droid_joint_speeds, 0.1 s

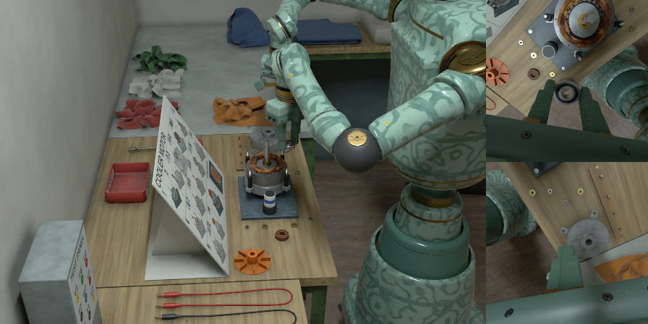R joints 101 44 -99 116 120 -100 28, 427 -174 195, 0 1 -100, 96 -27 0, 0. L joints 76 26 -65 107 130 -141 75, 443 102 208, -1 1 -100, -81 -59 0, 34. Torso joints 328. Base. Camera 634 1358 946, -5 -84 -53, -100 7 -1

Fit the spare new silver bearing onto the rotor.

[-0.01, -0.01, 0.00, 0.00, -0.01, 0.01, 0.00, 1.00, 0.05, -0.57, -0.10, -0.73, -0.44, 0.23, -0.92, 0.79, 0.004, 0.000, 0.000, 0.00]
